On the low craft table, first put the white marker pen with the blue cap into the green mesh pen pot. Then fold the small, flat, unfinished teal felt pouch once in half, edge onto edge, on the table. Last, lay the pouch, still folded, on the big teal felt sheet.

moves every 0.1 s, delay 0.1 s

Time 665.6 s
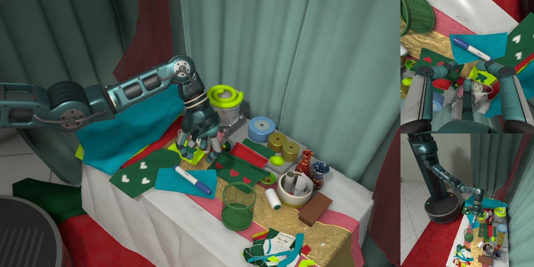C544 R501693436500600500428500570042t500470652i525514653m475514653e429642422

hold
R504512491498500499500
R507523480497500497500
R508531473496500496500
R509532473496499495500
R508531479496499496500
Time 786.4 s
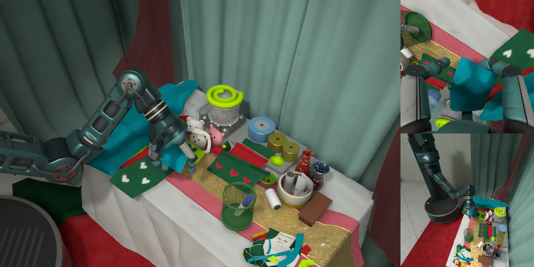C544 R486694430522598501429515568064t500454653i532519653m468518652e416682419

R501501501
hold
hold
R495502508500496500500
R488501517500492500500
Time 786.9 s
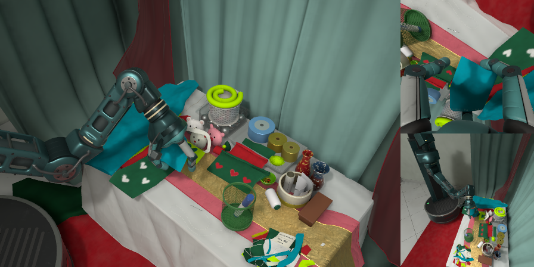C544 R486694431522598501428516568064t500454653i532519653m468518652e416682419

R480501527500488500500
R476501532500485500500
R473501536500483501500
R472501538500483501500
R471501539500482500500
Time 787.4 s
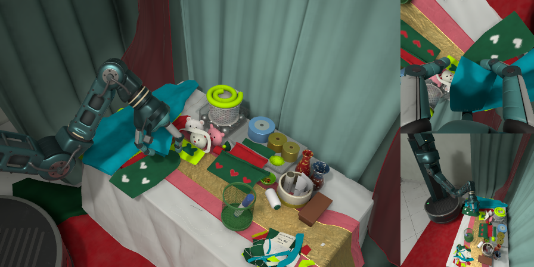C544 R474694447521598506414516548064t500454653i532519653m468518652e409686424

R471501539501482500500
R472501539501482501500
R472501538500483501500
R473501537500483500500
R474501535500484500500
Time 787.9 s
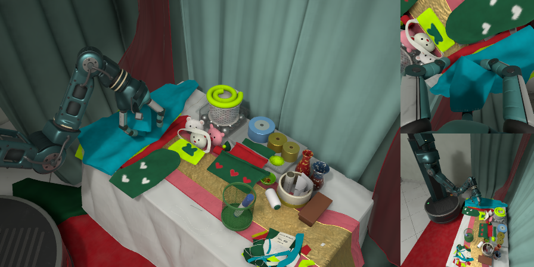C544 R459693468518598512403516518064t500454653i532519653m468518652e401688431

R480501528501487500500
R486501520501491501500
R493501510
R498501504500498500500
hold
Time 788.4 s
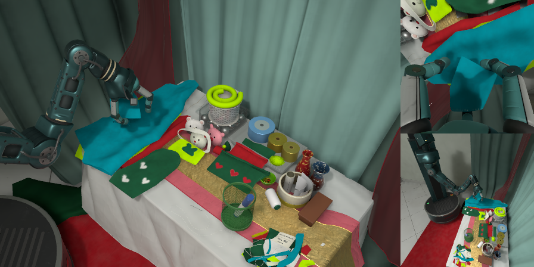C544 R451693479515598515401515501064t500454653i532519653m468518652e396688436

hold
hold
hold
hold
R501501500
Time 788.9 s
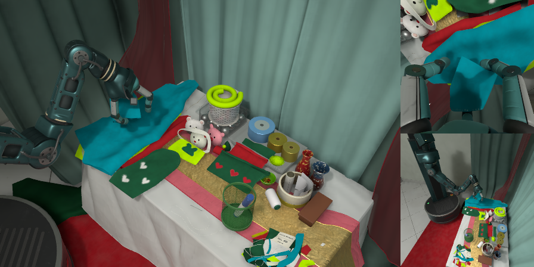C544 R451693479516598515401516501064t500454653i532519653m468518652e396689436

hold
hold
R500501500
hold
hold
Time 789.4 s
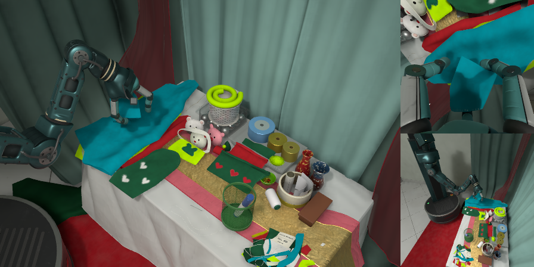C544 R451693479516598515401516501064t500454653i532519653m468518652e396688436

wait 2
R505505492
R509508484499501500500
R512510478498501500500
R511510478498500500500
R507513484497500501500
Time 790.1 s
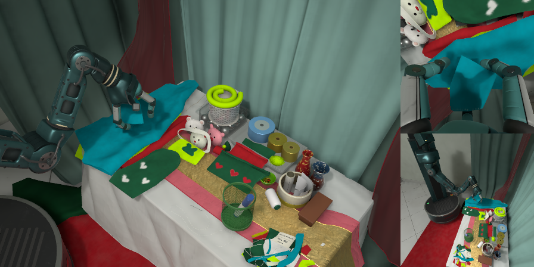C544 R453695473516598514401516501064t500454653i532519653m468518652e397690433

R501515492495501501500
R495517501494501501500
R490517508494501500500
R489516511494501500500
R488516512494501501500
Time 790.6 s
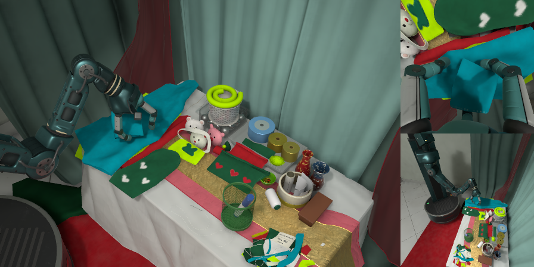C544 R453702470515599506401515501064t500454653i532519653m468518652e394693431

R489516511494501501500
R489515510495501501500
R490513506496500500500
R491511501497500500500
R494507499
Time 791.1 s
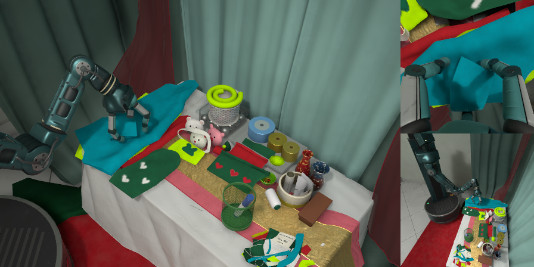C544 R447709475514599496401514501064t500454653i532519653m468518652e390693434

hold
hold
hold
Ri517510501m484510501
Ri518511501m482511501
Ri518511501m482511501
